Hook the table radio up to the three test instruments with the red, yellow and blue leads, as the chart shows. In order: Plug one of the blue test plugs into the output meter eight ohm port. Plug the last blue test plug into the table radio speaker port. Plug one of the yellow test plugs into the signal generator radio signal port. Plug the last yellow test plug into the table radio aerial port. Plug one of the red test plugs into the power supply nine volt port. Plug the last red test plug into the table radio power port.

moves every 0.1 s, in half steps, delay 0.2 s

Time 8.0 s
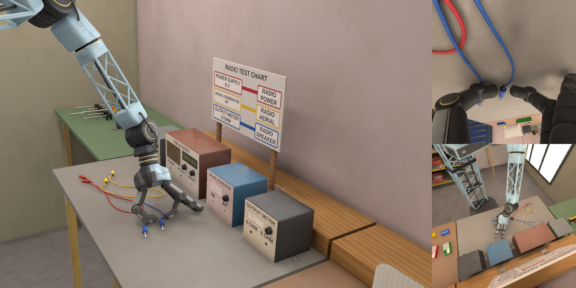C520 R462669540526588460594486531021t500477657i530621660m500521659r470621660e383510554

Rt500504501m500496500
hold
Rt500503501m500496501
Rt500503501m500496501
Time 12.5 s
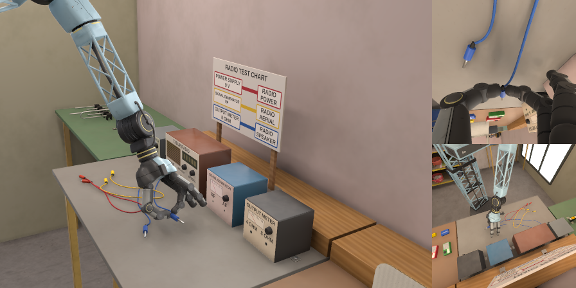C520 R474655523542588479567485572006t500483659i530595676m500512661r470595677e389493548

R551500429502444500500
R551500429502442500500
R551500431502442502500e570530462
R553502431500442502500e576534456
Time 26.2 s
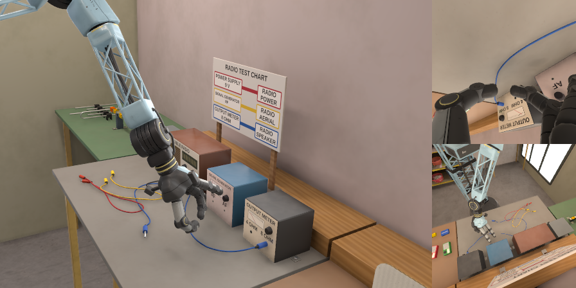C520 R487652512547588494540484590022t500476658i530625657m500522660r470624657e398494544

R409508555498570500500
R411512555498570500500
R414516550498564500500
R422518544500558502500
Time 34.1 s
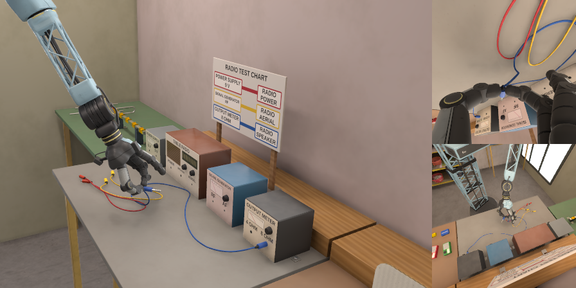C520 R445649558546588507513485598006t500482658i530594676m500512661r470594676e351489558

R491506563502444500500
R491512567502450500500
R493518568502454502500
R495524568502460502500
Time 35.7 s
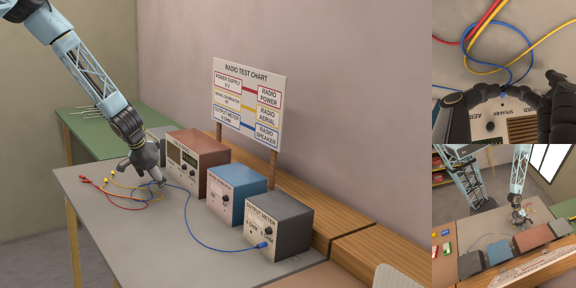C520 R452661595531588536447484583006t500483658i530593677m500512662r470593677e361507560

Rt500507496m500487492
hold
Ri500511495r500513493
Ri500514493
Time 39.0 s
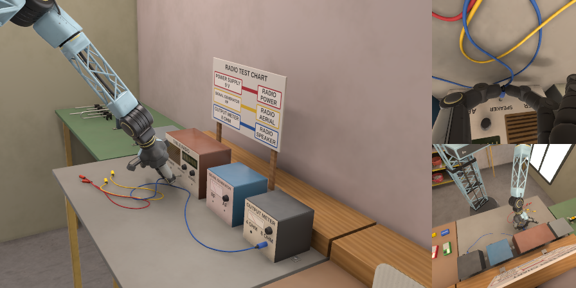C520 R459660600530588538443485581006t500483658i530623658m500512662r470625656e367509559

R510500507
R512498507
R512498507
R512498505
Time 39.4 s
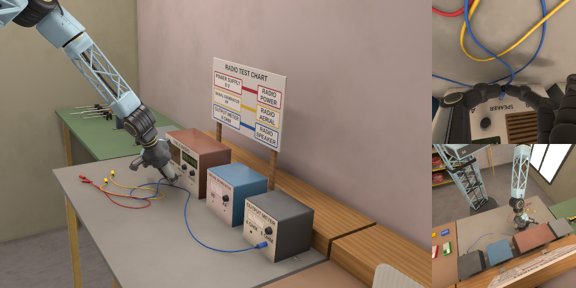C520 R461661602529588538443484581006t500483658i530623658m500512662r470625656e370509559

R508500504
R506498504
hold
hold
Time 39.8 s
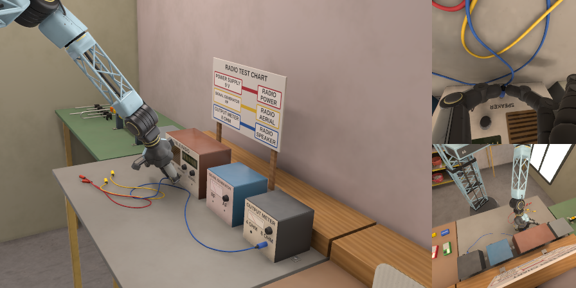C520 R463660602529588538443484581006t500483658i530623658m500512662r470625656e371510558

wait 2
Rt500504498i500502499m500493496
R500500500t500500499i500499500m500499500
Rt500499500i500499500m500501500
Ri500499501
R496500498t500498500m500502500
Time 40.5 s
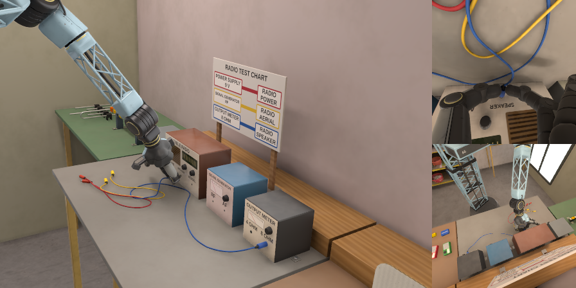C520 R462660602530588538443484581006t500483658i530623659m500512662r470625656e371509558

R492500494i500503497m500502500
R488500493t500495500i500503497m500506499
R488500493t500495500m500507499
Rt500497500r500500501
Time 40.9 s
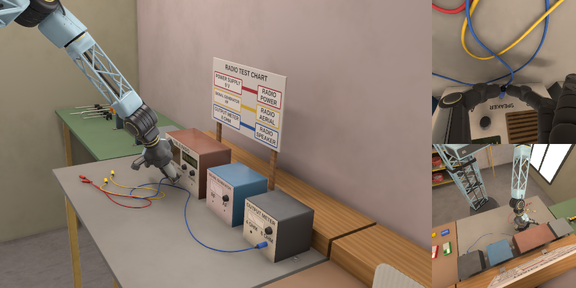C520 R461660602530588538443484580010t500481658i530622660m500514662r470625656e370509559

Rt500499500m500503499
Ri500501499
Rm500500499
hold
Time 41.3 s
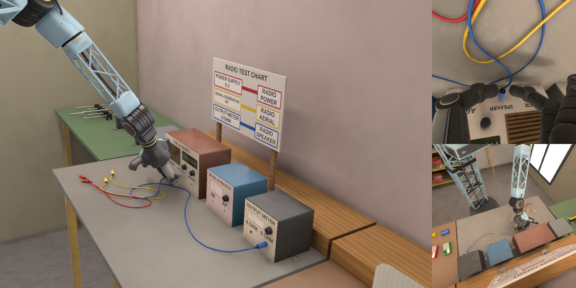C520 R460661601530588538443484580019t500478658i530624657m500520660r470625657e369509559

hold
R500502500t500502500m500498500
R502502500t500505500m500495500
hold
Rt500504500m500495500
Rt500503500m500495500
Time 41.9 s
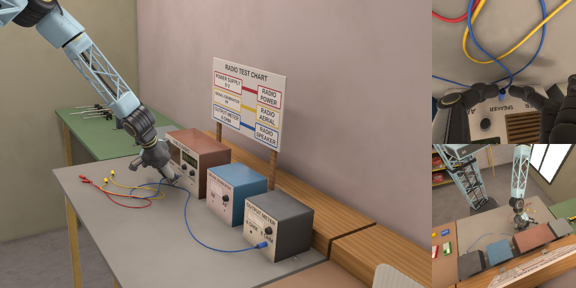C520 R460661601530588538443484580013t500481658i530625657m500517660r470625657e369510559

Rt500503500m500495500
Rt500503500m500495500
Rt500504500m500495500
R502498502t500501500m500495500
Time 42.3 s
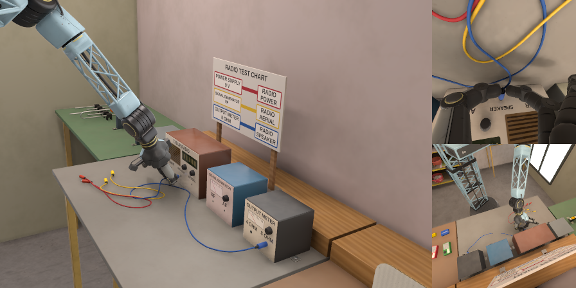C520 R460661601530588538443484580005t500484658i530625657m500512660r470625657e369509559

R506496506t500499499m500494499
R510496507t500502499m500496498r500499501
R512498507t500507496i500495504m500490493r500495504
R512500507t500512494i500493506m500484489r500493506
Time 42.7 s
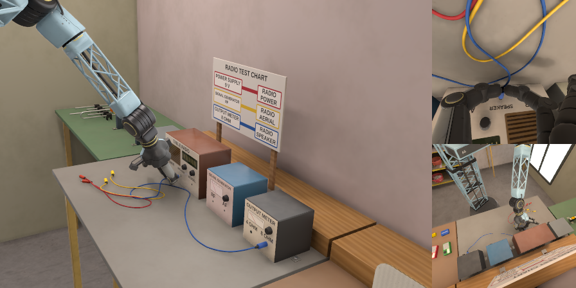C520 R461660602529588538443484581002t500484658i530625657m500509661r470625657e370509559

R514500509t500515492i500493506m500479485r500493506
R515500511i500492506r500492506
R515500511i500492506r500492506
R512500509i500492506m500478484r500492506
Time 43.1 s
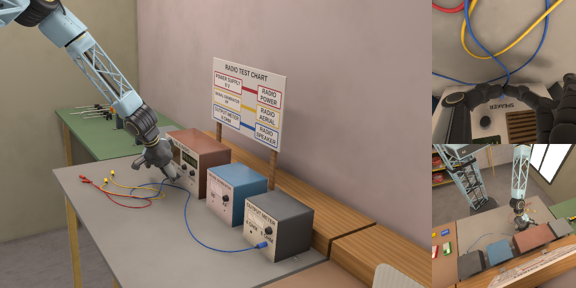C520 R463660602530588538443485581000t500486657i530617663m500509661r470617663e372509558

R512500509i500492505r500492505
Ri500492505r500492505
Ri500492505r500492505
Ri500492505r500492505
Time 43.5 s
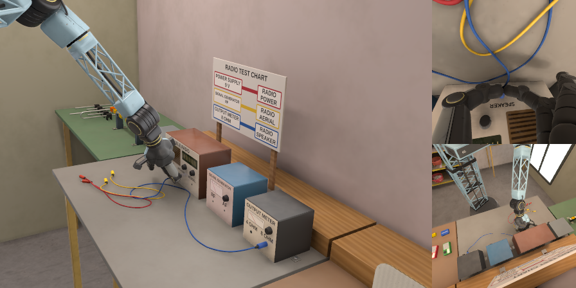C520 R464660603530588538443485581000t500486657i530607670m500509661r470607670e373509558

Ri500492504
hold
hold
R508500508t500512493i500502499m500480486r500502498
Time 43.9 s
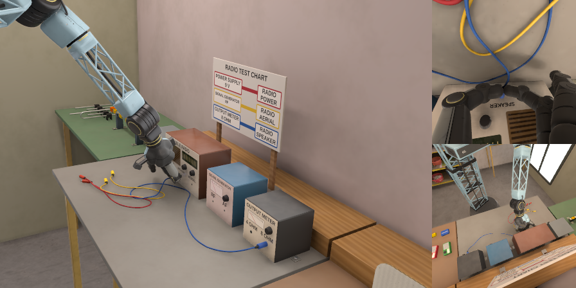C520 R464660603530588538443485581000t500486657i530597675m500509661r470599675e373509558

R504500506t500503497i500513493m500493493r500512493
R502500504t500493500i500520488m500507498r500520487
R498500502t500490501i500521486m500512499r500517489
R498494500t500489502i500515488m500514501r500510492
R496490496t500489503i500510492m500509501r500507494
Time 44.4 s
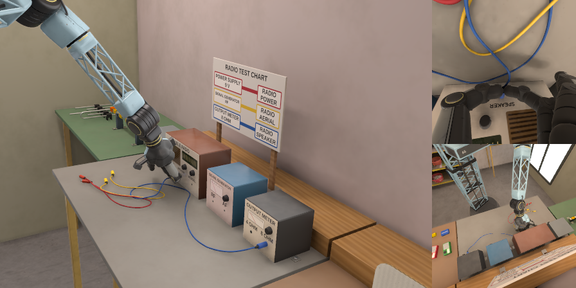C520 R464660603530588538443484581007t500483656i530615665m500513659r470616665e372509558

R494482492t500495501m500503501
R490478491t500499500r500505496
R492478492r500505496
R496484492t500502500r500505496
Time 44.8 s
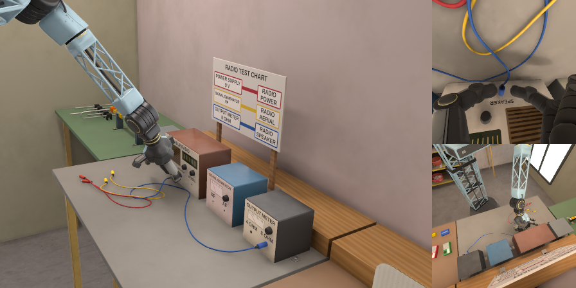C520 R462657602530588538443484580024t500475658i530625657m500522660r470620661e371506558

hold
hold
hold
hold
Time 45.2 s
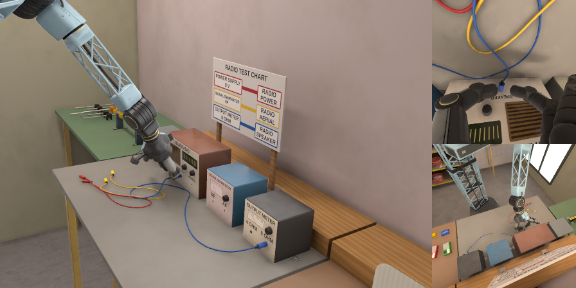C520 R462655601530588538443484580022t500476658i530625657m500522660r470625657e370504558

hold
R492498500500496500500
R484496501500490500500
R472494499500480500500e474502507
R460494500500472500500e472502507
R442494503500460500500e470500507
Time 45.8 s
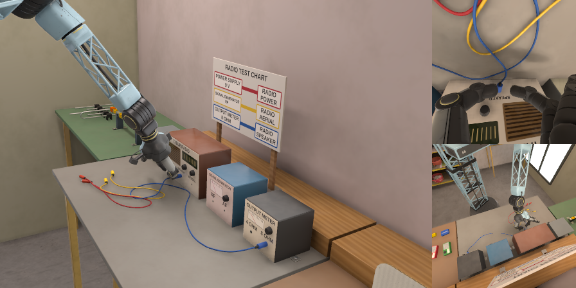C520 R459654601527588540437485576022t500476658i530625657m500522660r470625657e368504558

R430492504500452500500
R418492504498444502500
R410496503498438502500
R406498505500434502500
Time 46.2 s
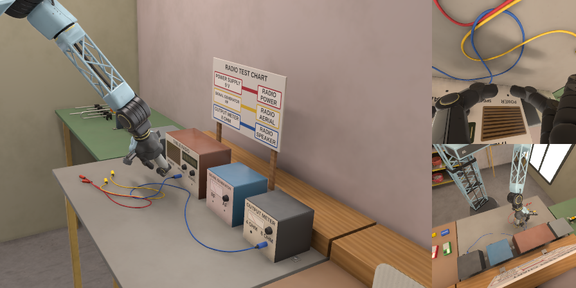C520 R447653602516588546419485557022t500476658i530625657m500522660r470625657e363503559

R406502505500434500500e470510507
R406506507500434500500
R406512507498434502500
R414516506498438502500
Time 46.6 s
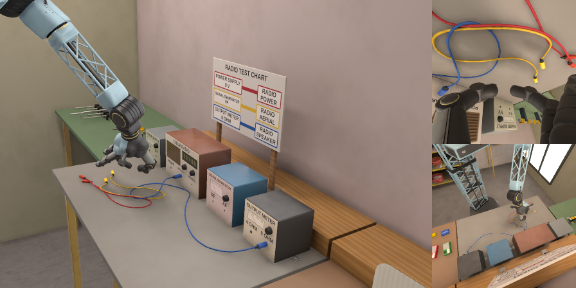C520 R425653603492588547401486509022t500476658i530625657m500522660r470625657e355504561

R422518506500444502500
R436518505500456502500
R450516503500466502500
R466512504500476500500
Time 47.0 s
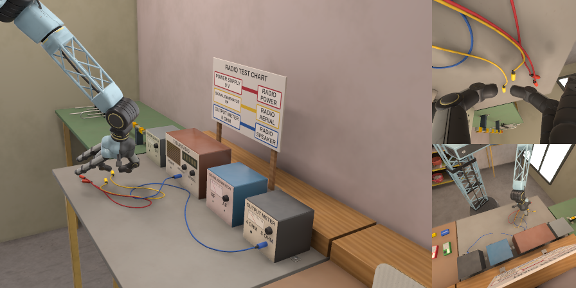C520 R408656604475588540405486471022t500476658i530625657m500522660r470625657e351508562

R478508501500484500500
R488504501
hold
hold
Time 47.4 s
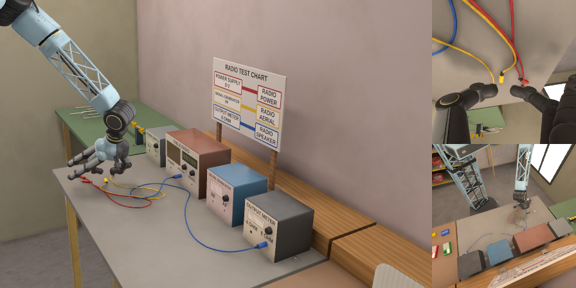C520 R403658604470588536410486459022t500476658i530625657m500522660r470625657e350510563

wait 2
R500506502
R498514504500498500500
R498526506
R498532508e500530502
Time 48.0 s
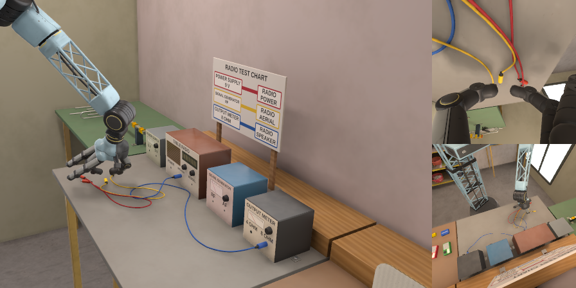C520 R403659605470588536410486459022t500476658i530625657m500522660r470625657e350511563

R498532504e498530502
R498526504
R500520500
R500520498
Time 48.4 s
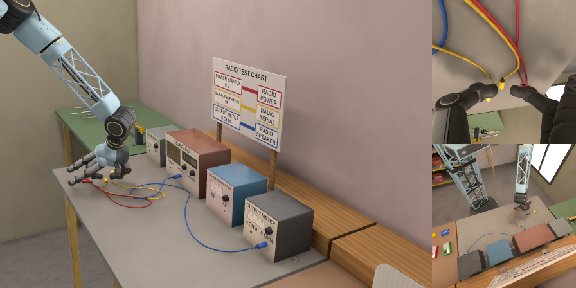C520 R402665606469588536410486458022t500476658i530625657m500522660r470625657e350516563

R500514500
R500508502
Rt500499501
R498506500
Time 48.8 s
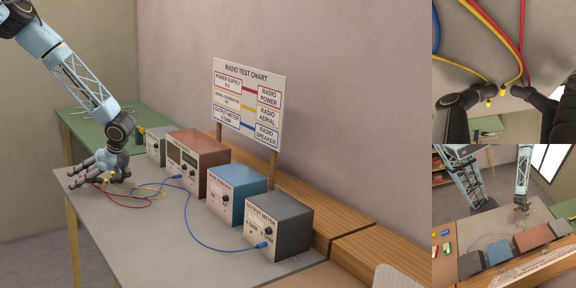C520 R403668606469588536410486458021t500477657i530625657m500522660r470625657e351519563

Rt500498502
hold
hold
R498504498t500502502m500496500
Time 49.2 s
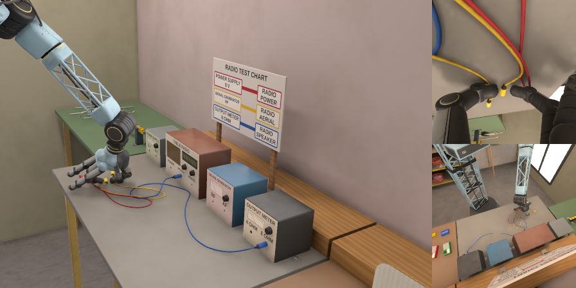C520 R403668606470588536410486458021t500477657i530625657m500522660r470625657e351519563

R498504496t500503501m500495500
Rt500504501m500495500
Rm500495500
Rt500503501m500495500
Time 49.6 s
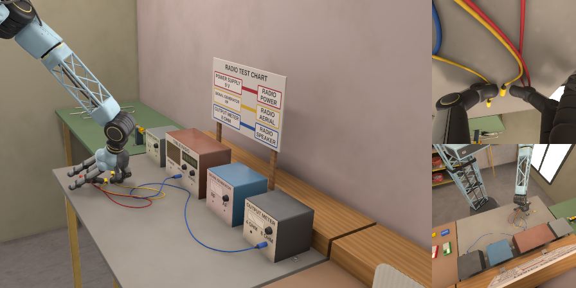C520 R403668606470588536410486458016t500479657i530625657m500518660r470625657e351518563

Rt500503501m500495500
Rt500503501m500495500
Rt500504500m500495500
Rt500504500m500495500
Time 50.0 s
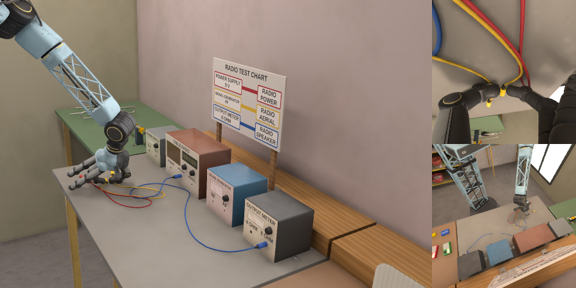C520 R403668606470588536410486458008t500482658i530625657m500513660r470625657e351518563

R496504498t500504500m500494500
R496502498t500504498i500498501m500491495r500497502
R496500498t500510494i500495504m500482488r500494505
R498490498t500515491i500492506m500475482r500493506
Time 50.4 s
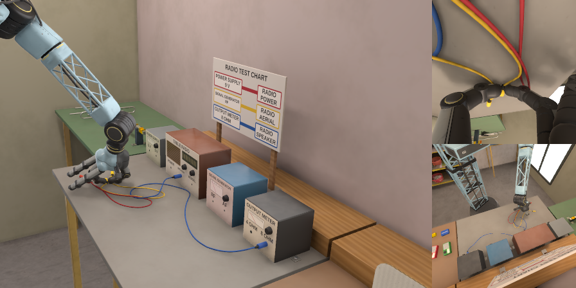C520 R403668606470588536410486458004t500483658i530625657m500510662r470625657e351518563

R498480498i500492506r500492506
R500476500i500492506r500492506
R500482500i500492505r500492506
R502490500i500492505r500492505
